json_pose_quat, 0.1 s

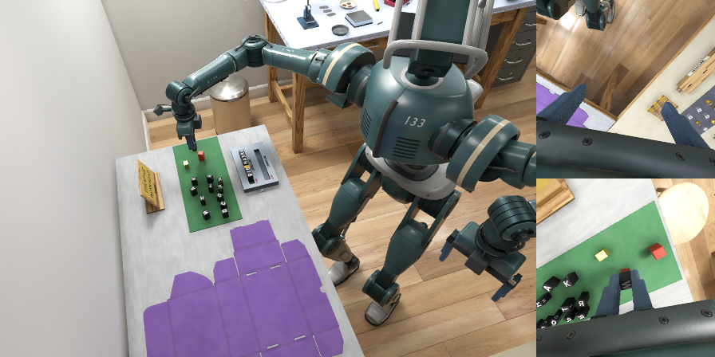R 429 -517 78, 0 -1 -100, -63 -77 0, 17. L 292 356 240, 0 0 -100, 0 100 0, 110. Base. Camera 835 390 1031, -40 -50 -77, -75 66 -4
{"right": {"position": [0.429, -0.517, 0.078], "rotation": [0.002, 0.942, -0.337, 0.002], "gripper": 0.017}, "left": {"position": [0.292, 0.356, 0.240], "rotation": [0.000, 0.001, -1.000, 0.000], "gripper": 0.110}, "base": [0.000, 0.000, 0.000]}

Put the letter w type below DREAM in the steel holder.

{"right": {"position": [0.399, -0.494, 0.078], "rotation": [0.002, 0.983, -0.181, 0.002], "gripper": 0.009}}
